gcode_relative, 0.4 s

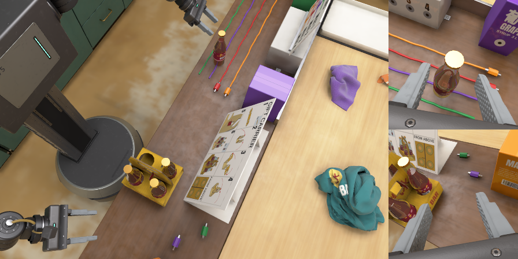R 509 -296 277, 63 43 -64, 57 -82 0, 58. L 490 558 223, 75 12 -65, 16 -99 0, 58. Base. Camera 800 -215 1125, -18 34 -92, 89 45 -1

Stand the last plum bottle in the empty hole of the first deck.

T2 G91 G1 X27.5 Y2.6 Z-24.3 A0.2 B0.7 C0.5 S58.4
